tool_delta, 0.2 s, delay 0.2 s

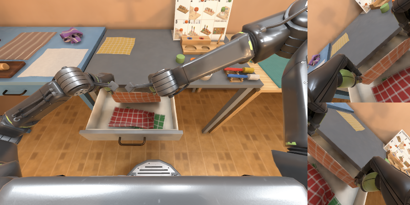R 0 408 352, -1 99 12, -16 -12 98, 0, tips 12 42 124, 17 50 125, 6 45 62, -10 42 56, -22 42 51. L -192 406 352, 1 99 11, -14 11 -98, 0, tips 9 -43 125, 17 -50 125, 6 -45 63, -10 -43 56, -22 -41 51. Base. Head 0 54. Camera 1304, 0 81 58, 100 0 0

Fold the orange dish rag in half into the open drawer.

R503480514507501500501t507531485i507470483m500500500r500500500l501499501 L502520514495501500500t510467484i507532482m500500500r500500500l501500500 B500500500 E501500
